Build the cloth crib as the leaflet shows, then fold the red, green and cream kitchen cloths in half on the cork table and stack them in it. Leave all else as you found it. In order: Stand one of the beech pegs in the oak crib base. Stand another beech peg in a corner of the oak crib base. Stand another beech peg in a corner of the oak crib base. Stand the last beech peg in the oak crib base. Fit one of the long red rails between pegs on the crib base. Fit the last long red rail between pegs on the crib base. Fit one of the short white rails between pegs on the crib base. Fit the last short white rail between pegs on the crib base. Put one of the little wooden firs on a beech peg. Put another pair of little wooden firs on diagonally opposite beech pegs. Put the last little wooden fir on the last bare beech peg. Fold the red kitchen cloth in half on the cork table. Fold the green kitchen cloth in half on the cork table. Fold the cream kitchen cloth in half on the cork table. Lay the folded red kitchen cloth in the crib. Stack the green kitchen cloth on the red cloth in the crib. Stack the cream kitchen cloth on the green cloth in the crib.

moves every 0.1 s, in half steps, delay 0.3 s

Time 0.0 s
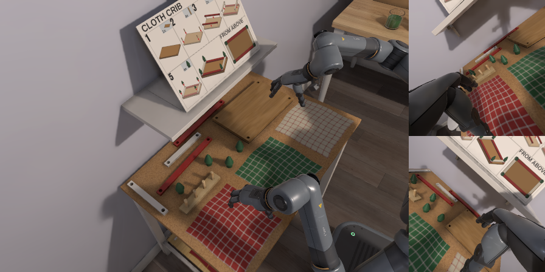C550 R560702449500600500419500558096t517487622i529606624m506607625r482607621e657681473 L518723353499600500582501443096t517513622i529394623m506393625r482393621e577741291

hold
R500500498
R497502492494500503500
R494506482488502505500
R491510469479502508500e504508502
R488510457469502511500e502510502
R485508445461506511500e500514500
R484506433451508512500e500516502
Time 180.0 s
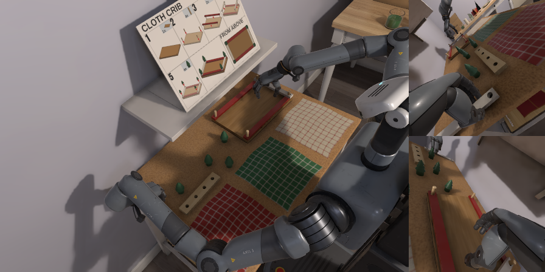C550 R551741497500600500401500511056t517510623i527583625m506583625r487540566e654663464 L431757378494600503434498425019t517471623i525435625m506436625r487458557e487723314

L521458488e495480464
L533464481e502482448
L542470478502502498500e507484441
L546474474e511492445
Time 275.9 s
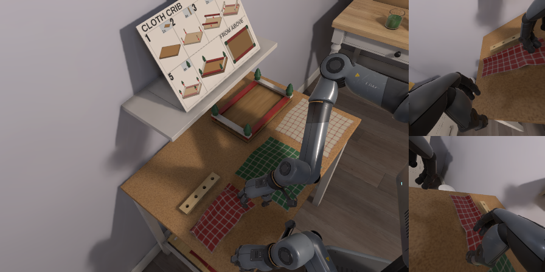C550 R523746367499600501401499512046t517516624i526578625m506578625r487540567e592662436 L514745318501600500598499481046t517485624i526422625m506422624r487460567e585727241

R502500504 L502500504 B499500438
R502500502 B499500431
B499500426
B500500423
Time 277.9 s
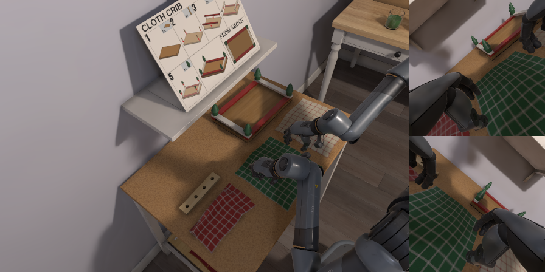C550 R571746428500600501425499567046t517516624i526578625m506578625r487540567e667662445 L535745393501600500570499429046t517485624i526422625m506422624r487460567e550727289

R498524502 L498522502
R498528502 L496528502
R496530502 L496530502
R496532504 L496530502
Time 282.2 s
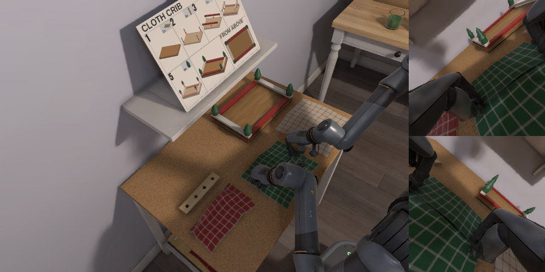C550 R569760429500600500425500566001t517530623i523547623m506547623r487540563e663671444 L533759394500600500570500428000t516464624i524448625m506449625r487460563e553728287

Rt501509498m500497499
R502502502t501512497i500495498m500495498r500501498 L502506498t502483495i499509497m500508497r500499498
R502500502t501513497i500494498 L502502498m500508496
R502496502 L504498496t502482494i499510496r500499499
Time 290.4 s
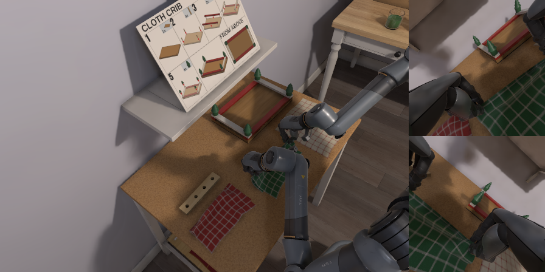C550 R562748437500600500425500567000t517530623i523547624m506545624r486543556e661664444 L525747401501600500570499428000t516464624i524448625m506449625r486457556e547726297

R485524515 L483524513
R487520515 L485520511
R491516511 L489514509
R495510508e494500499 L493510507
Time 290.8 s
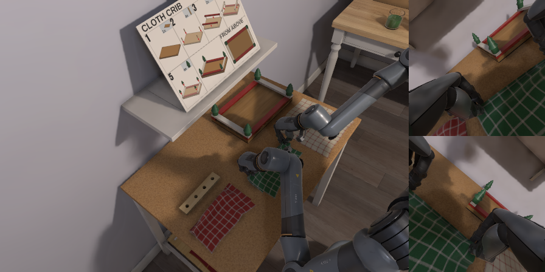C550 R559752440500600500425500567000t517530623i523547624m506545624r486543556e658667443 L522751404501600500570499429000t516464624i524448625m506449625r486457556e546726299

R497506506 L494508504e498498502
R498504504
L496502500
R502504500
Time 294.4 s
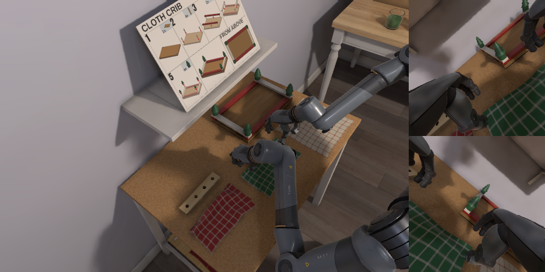C550 R554746445500600500425500567046t517516624i526578624m506578624r487540566e656663443 L517745408501600500570499429047t517485623i526422624m506422625r487460566e543723304

R551500532e549488510 L553498532
R561500537e557486507 L563500537500498500500
R566500541500498500500e561482505 L568500538
R568500542 L570500540
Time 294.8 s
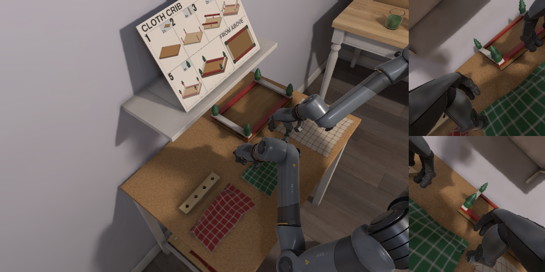C550 R560746448500600500425500566046t517516624i526578624m506578624r487540566e664662445 L524745412501600500570499429047t517485623i526422624m506422625r487460566e545725309

R566498543 L570498540
R568500540 L572498542
R568500540 L572498540500498502500
R568500542 L570498540e522498548
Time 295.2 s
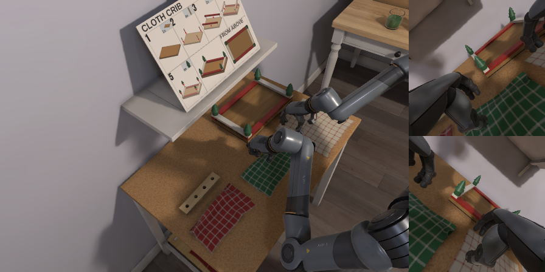C550 R573746456500600501425499566046t517516624i526578624m506578624r487540566e674659445 L536745419501600500571499429047t517485623i526422624m506422625r487460566e549726316

R568498542 L570500540e522496548
R568498542500498500500 L570500542e526496548
R568500540 L570500540e518486549
R566504541 L570502540500498500500e500474550
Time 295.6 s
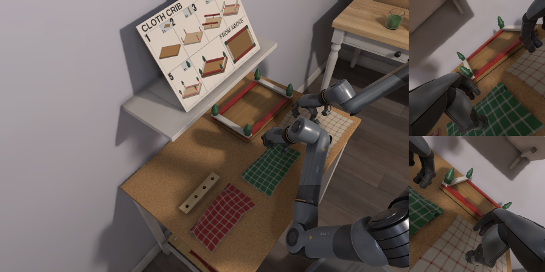C550 R587746464500600500425500566046t517516624i526578624m506578624r487540566e687657444 L552745428500600500571500430047t517485623i526422624m506422625r487460566e554726326

R564510541 L568508540e492466551
R562522543 L564520541e494466551
R558528541 L558528539e508474543
R549528534 L549528534e521488532
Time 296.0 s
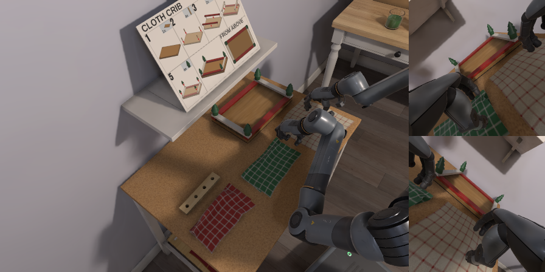C550 R604746474500600500424499565046t517516624i526578624m506578624r487540566e700654440 L569745438500600500572500431047t517485623i526422624m506422625r487460566e557721339

R538522527 L538522527e524494524
R526516518 L528516518
R517512513 L517512511
R508506505 L509508507
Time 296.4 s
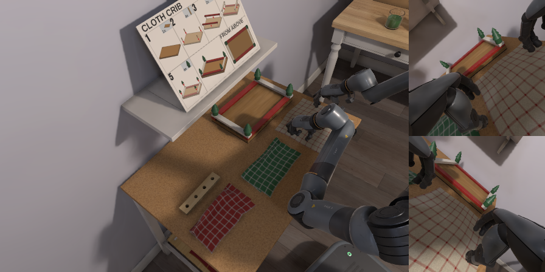C550 R614751481500600500424500565046t517516624i526578624m506578624r487540566e704655438 L579750445500600500572500431047t517485623i526422624m506422625r487460566e559718346

R504502504 L506504503
R502500502
L500500500
R500500500
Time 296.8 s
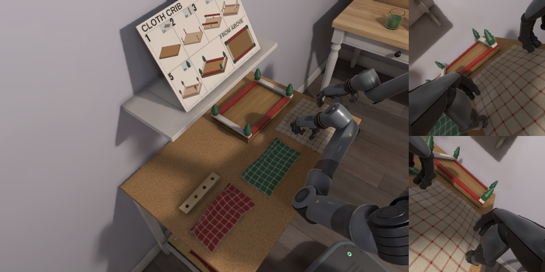C550 R618754484500600500424500565046t517516624i526578624m506578624r487540566e705656438 L584753448500600500572500431047t517485623i526422624m506422625r487460566e562717349

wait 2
R500504498 L500504500
R500510498 L500510500
R500518500 L500516500
R500520500 L500520500
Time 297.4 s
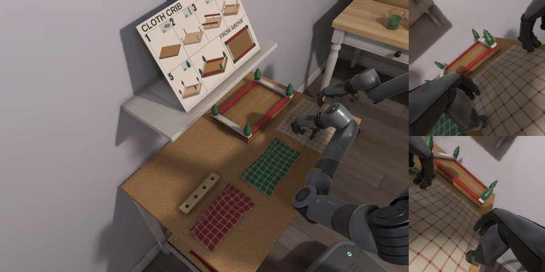C550 R619754485500600500424500565046t517516624i526578624m506578624r487540566e705656438 L584753448500600500572500430047t517485623i526422624m506422625r487460566e563717349

R500518500 L500520500
R500514500 L500516498
R500510500 L500510498
R500508500 L500506500
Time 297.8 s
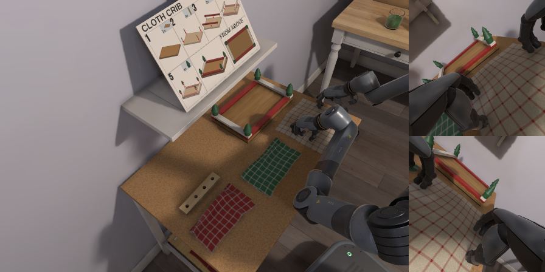C550 R619757484500600500424500565046t517516624i526578624m506578624r487540566e705658438 L584756448500600500572500430047t517485623i526422624m506422625r487460566e563718349

R500504500 L500504500
R500504500
L500506500
hold
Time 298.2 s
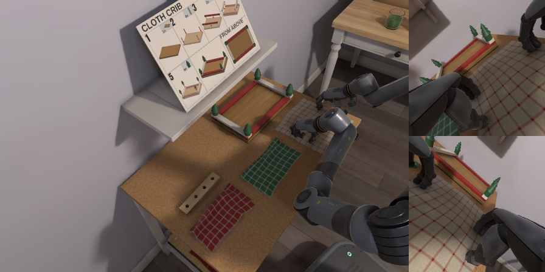C550 R619760485500600500424500565046t517515624i526578624m506578624r487540566e704660439 L584759448500600500572500430046t517485623i526422624m506422624r487460566e564718348

hold
Rt500505499i500498500m500498500 Lt500497500i500502500m500502500
Rt500507499i500496500m500496500 Lt500495500i500504500m500504500
Rt500506500i500496500m500496500 Li500504500
R500504502i500496500m500496500 Lt500496500i500505500m500504500
Rt500504500i500496500m500496500 Lt500496500m500504500
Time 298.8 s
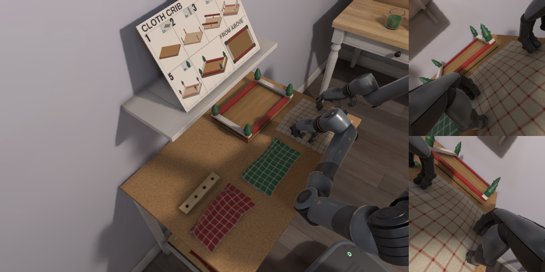C550 R619760484500600500424500565042t517517623i526577624m506576624r487540566e704660439 L584759448500600500572501430043t517483623i526423624m506423624r487460566e564718348

Rt500505500i500496500m500496500 Li500504500m500504500
Ri500496500m500496500 Lt500497500i500505500m500504500
Rt500505500i500496500m500496500 Lt500497500m500504500
Rt500506499i500496500m500496500 Lt500496500i500505500m500504500
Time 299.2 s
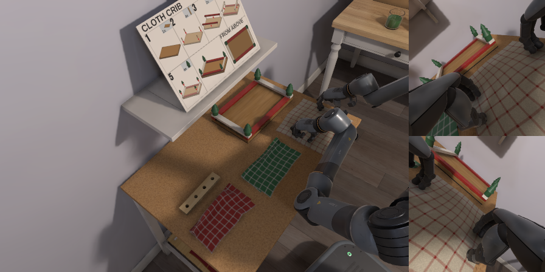C550 R619760484500600500424500565035t516520624i526571624m506571624r487540566e704660439 L584759448500600501572501430035t517479623i526426625m506427624r487460566e564718348

Ri500496500m500496500 Li500505500m500504500
Rt501506499i500496500m500496500 Lt500496500i499505500m500504500
Rt501505500i500496500m500496500 Lt500496500i499506499m500504500
Ri500496500m500495500 Lt500496500i499507499m500504500
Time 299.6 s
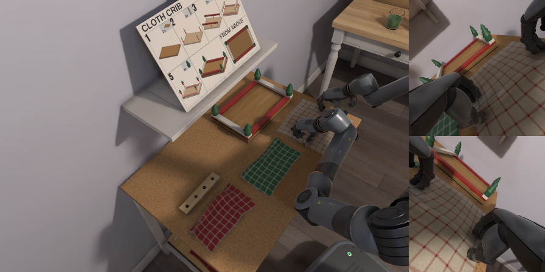C550 R619760484500600500424500565027t516523623i525567624m506566624r487540566e704660439 L584759448500600501572501430028t517476623i526430625m506432624r487460566e564718348

Rt500504500i500496500m500495500 Lt500496500m500504500
Rt500505500i500496500m500495500 Lt500496500i500505500m500504500
Rt500506500i500496500m500495500 Lt500496500i500504500m500505500
Rt500506500i500496500m500495500 Lt500495500i500504500m500505500
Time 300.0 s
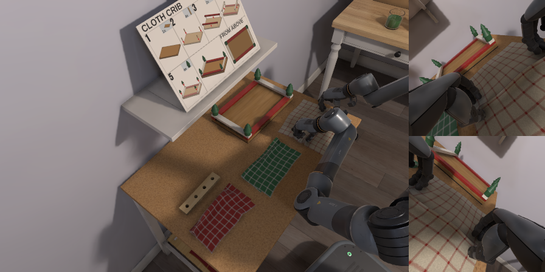C550 R619760484500600500424500565019t516525624i525562624m506561624r487540566e704660439 L584759448500600500572500430020t517472624i525435624m506436624r487460566e564718348

Rt501507500i500496500m500495500 Lt500496500i499505500m500505500
Rt501507500i500495500m500495500 Lt500496500i499506500m500505500
Rt501508499i500495500m500495500 Lt500496500i499506500m500505500
Rt500508499i500495500m500495500 Lt500496500i499507499m500505500
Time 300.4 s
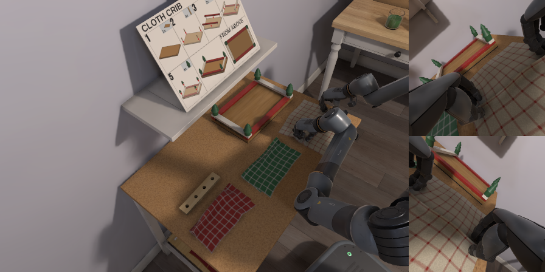C550 R619760484500600500424500565010t516529624i524557625m506555625r487540566e704660439 L584759448500600500572500430010t517467624i525439625m506442625r487460566e564718348

Rt500508500i500495500m500495500 Lt500495500i499508499m500505500
Rt500505499i500495499 Lt500495500i499508499m500505500
R502506500t501508498i500497499m500496498 Lt500494500i499507499
Rt501513496i499494498m500493497r500501498 Lt500495499i500504499m500503499
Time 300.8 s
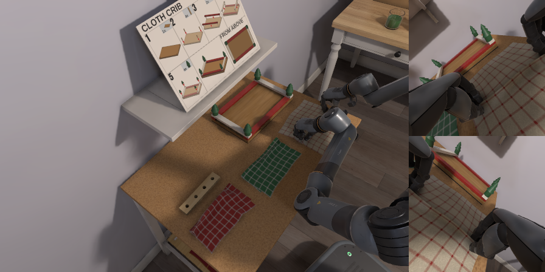C550 R618760484500600500424500565001t516534624i524552625m506551625r487540566e704660439 L584759448500600501572501430003t517464624i524444625m506447625r487460566e564718348

Rt502515496i499493498m500493497r500500497 Lt500490497i499507498m500506497r500500499
Rr500500497 Lt501485495i499509497m500508496r500500497
Rr500500497
Rr500500497 Lr500500497
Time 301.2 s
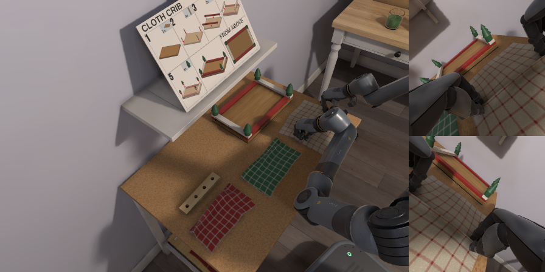C550 R618760484500600501424499565000t516534625i524551625m506550626r487540565e704660439 L584758448500600500572500430000t517464625i524446626m506448626r487460566e564718348

Rr500500497 Lr500500497
Rm500493496r500500497
Lr500500497
Rt502517495i499493497m500492496r500501498 L498506498t502484495i499509497m500507497
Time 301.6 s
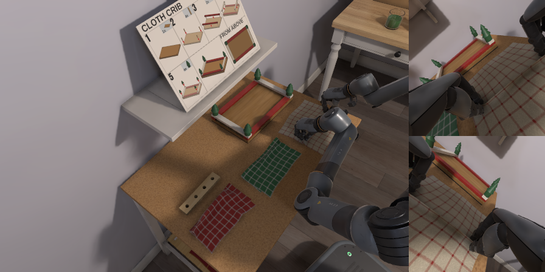C550 R618759484500600501424499565000t516534625i524550625m506549626r487540561e704660439 L584758448500600500572500430000t516463625i524448625m506450625r487460563e564718348

R504502500t502518494i499492497m500492495r500501498 L500502498t502482494m500508496r500499497
R504496498m500491495 L500498496i499510497
R506486497t502518494r500501499 L502488496r500499498
R508478495 L503480494r500499498
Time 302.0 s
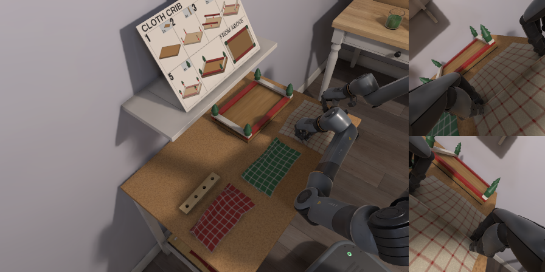C550 R619759484500600501424499565000t516535625i524551625m506549626r487541558e704660439 L584758448500600500572500430000t516464625i524448625m506450625r487459559e564718348

R507472493r500501499 L505472492r500499499
R509470493 L507470491r500499499
R508468495e505472494 L507470491
R508470495e509472491 L507470493
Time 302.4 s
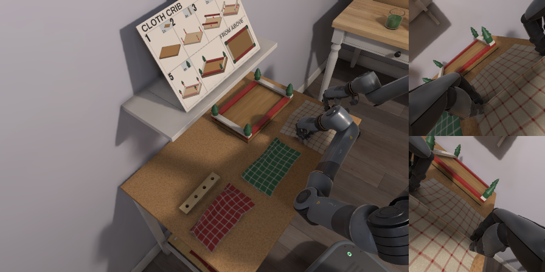C550 R620756483500600500424500565000t516535625i524551625m506549625r487542557e707657437 L585754447500600500572500431000t516463625i524448625m506451625r487458557e563718348

R507470493 L505470494
R509470493 L507470491
R509470493 L507468491e490490505
R509470493 L507470491500500500500e481482510
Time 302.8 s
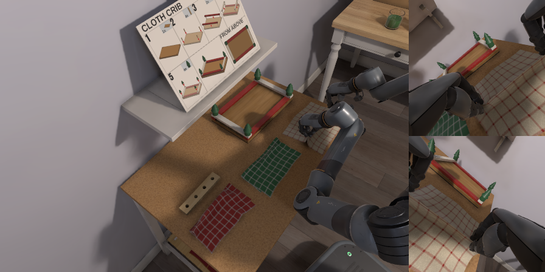C550 R622749482500600500424500565000t516535625i524551625m506549625r486542556e709652435 L587748446500600500572500431000t516463625i524448625m506451625r486457556e563718349

R507470493 L505470492e477478510
R507470493 L505470492e475474512
R508470495 L505470492e475472514
R507470493 L505470492e475472514
